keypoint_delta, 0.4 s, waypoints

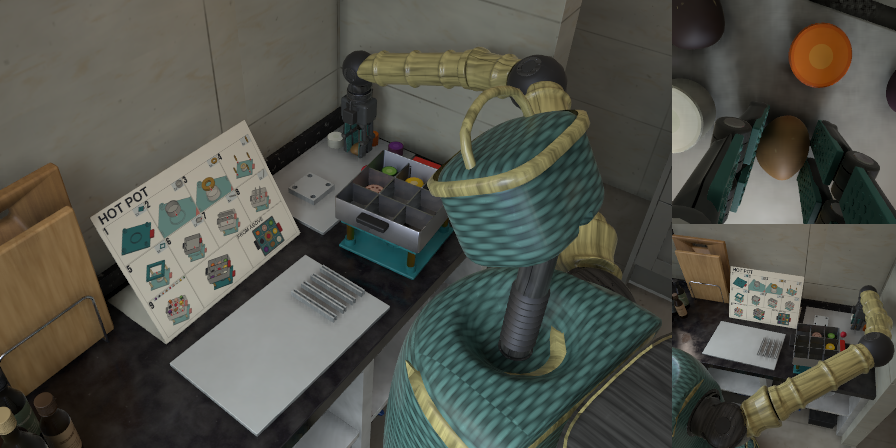R 53 1081 1523, 0 100 0, 79 0 -61, 34. Base. Camera 1121, 0 67 74, 100 1 0

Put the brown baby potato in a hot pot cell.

R503438493526501478472501520 B500500500
